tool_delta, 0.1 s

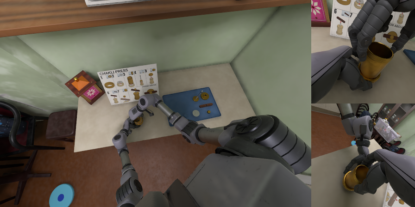R -137 822 199, 0 100 1, -87 1 -50, 62, tips 14 8 124, 24 85 125, 5 84 125, -11 40 59, -27 38 54. L -152 902 193, 65 70 30, 49 -8 -87, 42, tips 14 -8 124, 24 -85 126, 5 -45 63, -12 -43 55, -28 -40 51. Base. Camera 913, 0 93 36, 100 0 0

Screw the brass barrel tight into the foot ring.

R499501500499500444501t501501500i500499500m500500500r500500506l500500505 L500500500500500500485t505463493i497536492m500501500r500500500l500500500 B500500500
